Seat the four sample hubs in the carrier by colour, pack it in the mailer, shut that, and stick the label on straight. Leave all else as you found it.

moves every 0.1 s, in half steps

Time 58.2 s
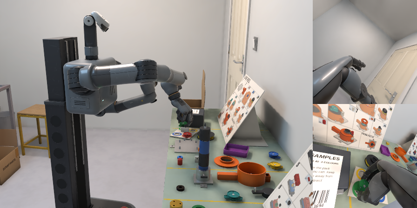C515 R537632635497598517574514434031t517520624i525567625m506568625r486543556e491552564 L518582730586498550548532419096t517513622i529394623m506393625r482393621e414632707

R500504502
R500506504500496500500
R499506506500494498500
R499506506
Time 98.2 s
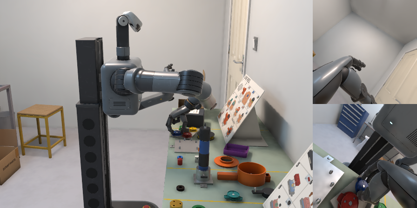C515 R527636617499600500401499511033t517520624i526569624m506570625r486543556e534559539 L534582745574498567564532430096t517513622i529394623m506393625r482393621e438633701

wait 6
Rt501509498i500496499m500495498
Rt500501500i500499500m500499500
Rt500499500i500501500m500501500
Rt500499500i500502500m500502500
Rt500498500i500503500m500502500
Rt500498500i500503500m500503500
Rt500496500i500505500m500505500r500499503
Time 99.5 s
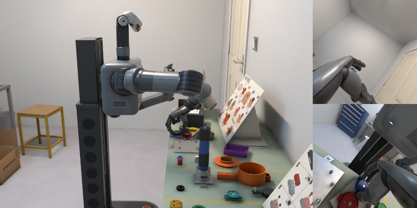C515 R527636617499600500401499511039t517518624i526573625m506574625r486543556e534559539 L534582745574498567564532430096t517513622i529394623m506393625r482393621e438633701

Rt500496500r500498506
Rr500498508
Rt500499500r500499506
R500490498i500501500r500500504
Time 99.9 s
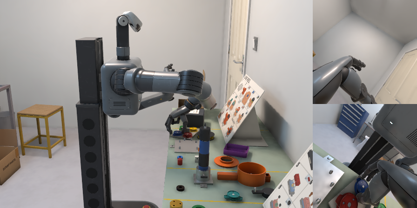C515 R527637617499600500401499511045t517515624i526576625m506577625r487540564e534559539 L534582745574498567564532430096t517513622i529394623m506393625r482393621e438633701

R500466498t500501500
R506450497502506500500r500500502
R515446494506518501500t500502500
R527452489510534501500
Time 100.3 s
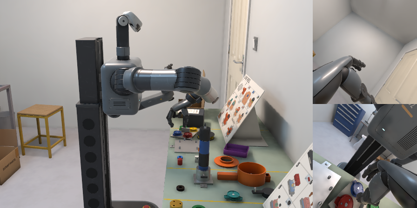C515 R529626616499600504402499520044t517516624i526577625m506577625r487540567e532555535 L534582745574498567564532430096t517513622i529394623m506393625r482393621e438633701

R538462484516548502500
R544470481520558502500
R546474481520560502500
R548474481520560502500
